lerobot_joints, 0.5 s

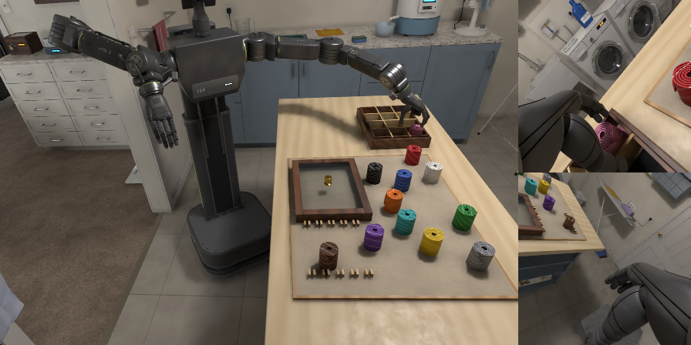R joints -23 128 28 118 91 -49 55, 503 -265 270, 0 0 -100, 100 0 0, 81, tips 13 -10 103, 18 89 104, 3 90 105, -11 90 102, -24 88 86. L joints 79 65 -84 58 61 -57 50, 584 604 96, 0 0 -100, -68 -74 0, 58, tips 12 -4 105, 20 -74 105, 6 -75 105, -8 -34 55, -18 -33 50. Torso joints 732. Base. Camera 1374 -367 723, -75 31 -59, 43 90 -7
{"right_j1.pos": -22.6, "right_j2.pos": 128.3, "right_j3.pos": 27.9, "right_j4.pos": 117.7, "right_j5.pos": 90.8, "right_j6.pos": -49.0, "right_j7.pos": 55.4, "right_grip.pos": 100, "right_thumb_x.pos": 12.5, "right_thumb_y.pos": -10.4, "right_thumb_z.pos": 103.3, "right_index_x.pos": 17.7, "right_index_y.pos": 89.0, "right_index_z.pos": 104.3, "right_middle_x.pos": 3.3, "right_middle_y.pos": 89.6, "right_middle_z.pos": 105.3, "right_ring_x.pos": -10.5, "right_ring_y.pos": 89.9, "right_ring_z.pos": 102.2, "right_little_x.pos": -23.7, "right_little_y.pos": 87.8, "right_little_z.pos": 85.8, "left_j1.pos": 78.7, "left_j2.pos": 64.8, "left_j3.pos": -84.3, "left_j4.pos": 57.6, "left_j5.pos": 60.7, "left_j6.pos": -56.9, "left_j7.pos": 49.9, "left_grip.pos": 71, "left_thumb_x.pos": 12.2, "left_thumb_y.pos": -4.3, "left_thumb_z.pos": 104.6, "left_index_x.pos": 20.2, "left_index_y.pos": -74.1, "left_index_z.pos": 105.2, "left_middle_x.pos": 5.6, "left_middle_y.pos": -74.9, "left_middle_z.pos": 105.3, "left_ring_x.pos": -7.9, "left_ring_y.pos": -33.5, "left_ring_z.pos": 55.4, "left_little_x.pos": -17.8, "left_little_y.pos": -33.1, "left_little_z.pos": 49.8, "t1.pos": 732.3, "forward.pos": 0.0, "left.pos": 0.0, "turn_left.pos": 0.0}

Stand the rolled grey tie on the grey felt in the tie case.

{"right_j1.pos": -22.8, "right_j2.pos": 128.3, "right_j3.pos": 27.9, "right_j4.pos": 117.5, "right_j5.pos": 90.8, "right_j6.pos": -48.9, "right_j7.pos": 55.3, "right_grip.pos": 100, "right_thumb_x.pos": 12.5, "right_thumb_y.pos": -10.3, "right_thumb_z.pos": 103.3, "right_index_x.pos": 17.8, "right_index_y.pos": 89.0, "right_index_z.pos": 104.3, "right_middle_x.pos": 3.3, "right_middle_y.pos": 89.6, "right_middle_z.pos": 105.3, "right_ring_x.pos": -10.6, "right_ring_y.pos": 89.9, "right_ring_z.pos": 102.2, "right_little_x.pos": -23.7, "right_little_y.pos": 87.8, "right_little_z.pos": 85.8, "left_j1.pos": 78.7, "left_j2.pos": 64.6, "left_j3.pos": -84.3, "left_j4.pos": 57.3, "left_j5.pos": 60.7, "left_j6.pos": -56.8, "left_j7.pos": 49.8, "left_grip.pos": 72, "left_thumb_x.pos": 12.2, "left_thumb_y.pos": -4.2, "left_thumb_z.pos": 104.6, "left_index_x.pos": 20.1, "left_index_y.pos": -74.0, "left_index_z.pos": 105.1, "left_middle_x.pos": 5.5, "left_middle_y.pos": -74.5, "left_middle_z.pos": 105.4, "left_ring_x.pos": -7.9, "left_ring_y.pos": -33.6, "left_ring_z.pos": 55.5, "left_little_x.pos": -17.4, "left_little_y.pos": -33.2, "left_little_z.pos": 49.2, "t1.pos": 732.3, "forward.pos": 43.2, "left.pos": -24.6, "turn_left.pos": 0.0}
